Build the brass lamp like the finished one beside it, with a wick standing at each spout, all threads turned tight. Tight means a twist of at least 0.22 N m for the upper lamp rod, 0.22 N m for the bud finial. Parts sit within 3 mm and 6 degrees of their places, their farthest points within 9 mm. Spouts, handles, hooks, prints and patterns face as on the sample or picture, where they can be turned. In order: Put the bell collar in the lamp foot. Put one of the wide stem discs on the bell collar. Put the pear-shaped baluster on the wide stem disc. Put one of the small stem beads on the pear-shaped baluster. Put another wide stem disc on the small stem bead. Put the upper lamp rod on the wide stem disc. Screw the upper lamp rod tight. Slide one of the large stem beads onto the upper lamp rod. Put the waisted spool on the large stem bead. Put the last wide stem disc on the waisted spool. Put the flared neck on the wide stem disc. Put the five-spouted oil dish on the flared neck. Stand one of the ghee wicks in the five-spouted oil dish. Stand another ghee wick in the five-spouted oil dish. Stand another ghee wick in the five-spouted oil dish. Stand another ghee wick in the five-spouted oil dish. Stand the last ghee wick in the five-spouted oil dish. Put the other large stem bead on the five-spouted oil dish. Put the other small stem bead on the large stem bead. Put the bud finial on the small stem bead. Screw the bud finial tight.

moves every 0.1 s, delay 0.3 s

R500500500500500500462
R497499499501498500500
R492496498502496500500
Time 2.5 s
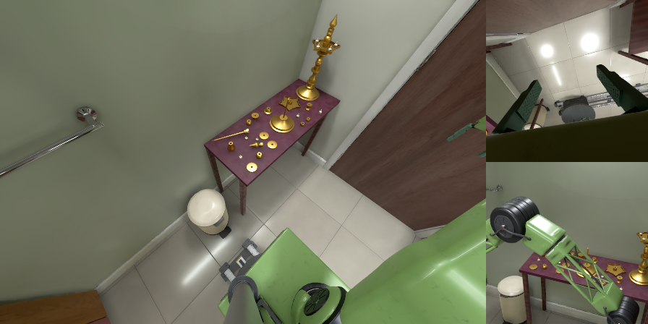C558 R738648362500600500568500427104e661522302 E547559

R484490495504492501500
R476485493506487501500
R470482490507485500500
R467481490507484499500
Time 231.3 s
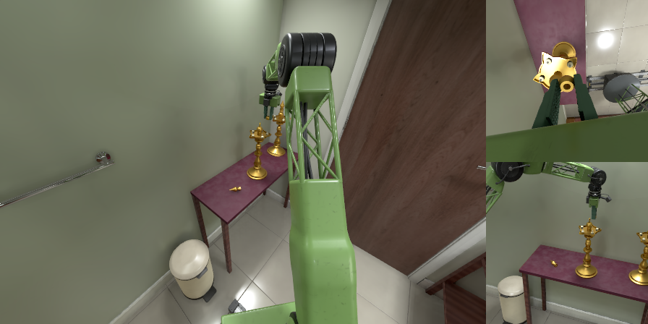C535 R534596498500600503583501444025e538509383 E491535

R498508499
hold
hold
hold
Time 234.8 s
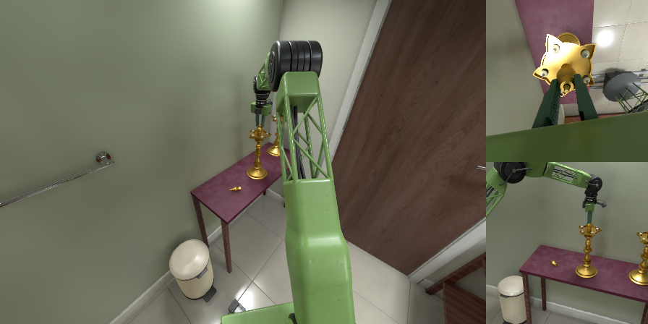C535 R525609497500600500584500446028e533513387 E491535

hold
R499495499
R499487499
R496481494500502498500
R491480487501505496500
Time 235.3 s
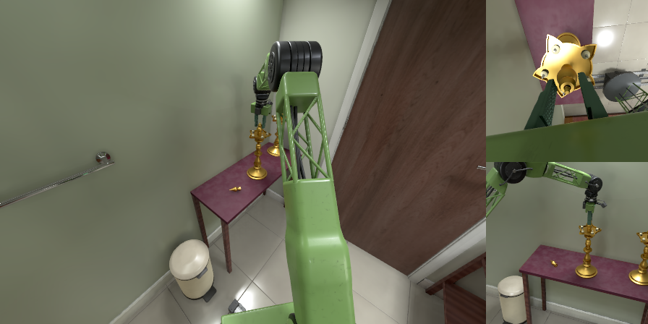C535 R525610497500600500584500446039e533513387 E491535

R485487478501508493500
R481501471501511491500
R479517470502513489500
R481526470502514487500
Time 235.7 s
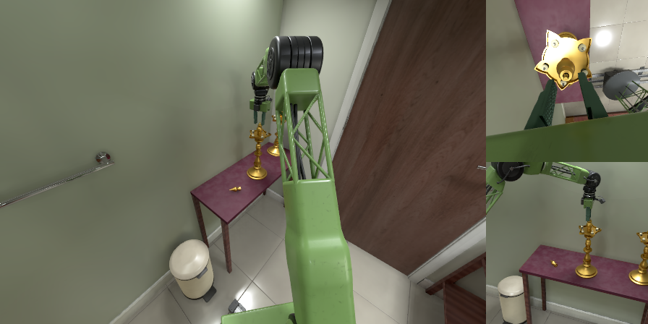C535 R523603494503600500582498443039e531510383 E491535

R484536474502514487500
R486543477503513488500
R488546479504512488500
R489547482504511489500
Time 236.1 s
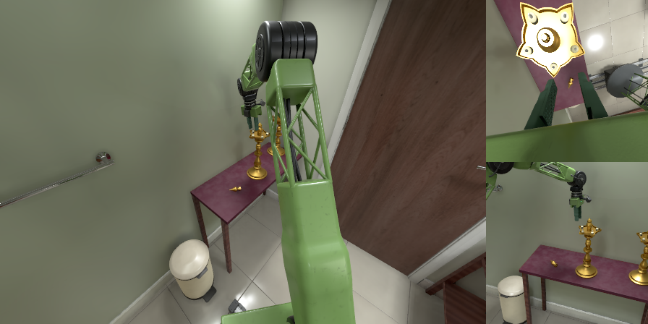C535 R515608482519598501569487428039e522504375 E491535

R489550484505509490500
R490550485505508491500
R490549484506508492500
R490550485507507492500
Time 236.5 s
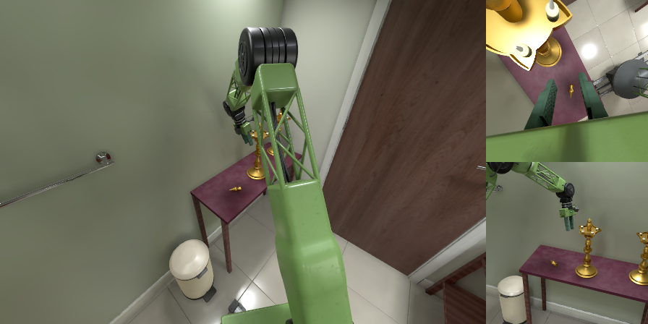C535 R509628472537593501551481416039e512508377 E491535

R489549485507506493500
R489549486507506494500
R490549486508505495500
R489550485508504496500
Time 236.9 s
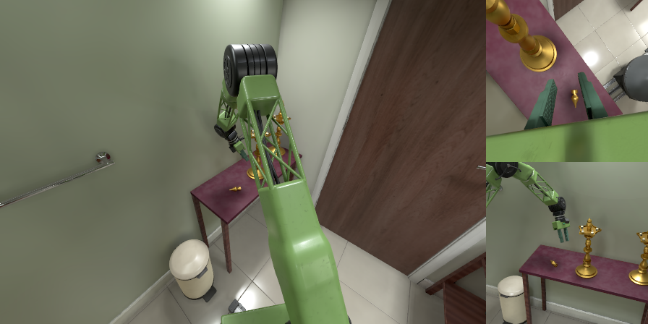C535 R505651465549587505538483409039e501516383 E491535

R489548486508504497500
R489544488507504499500
R491534490506503500500
R495523493504501500500
